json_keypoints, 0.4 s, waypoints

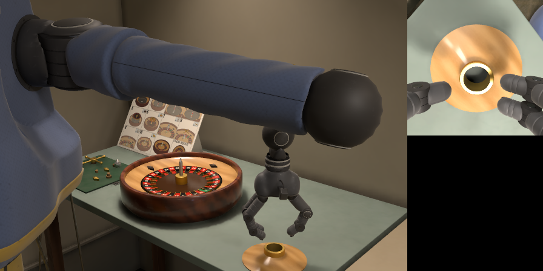R 264 -640 73, -1 0 -100, -22 97 0, 55, tips 0 -39 164, 15 38 166, -15 38 165. Base. Camera -903 -731 716, 93 22 -31, 22 -98 -3
{"arm": {"points": [264.3, -640.6, 192.7, 272.0, -676.8, 72.5, 255.3, -603.7, 72.8], "thumb": [0.0, -39.3, 164.3], "index": [15.2, 38.1, 165.5], "middle": [-15.2, 38.2, 165.0]}, "base": [0.0, 0.0, 0.000]}

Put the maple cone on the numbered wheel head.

{"arm": {"points": [265.4, -640.3, 142.6, 273.3, -676.4, 22.4, 256.6, -603.5, 22.7], "thumb": [0.0, -39.4, 164.3], "index": [15.2, 37.7, 165.8], "middle": [-15.2, 38.1, 165.9]}}
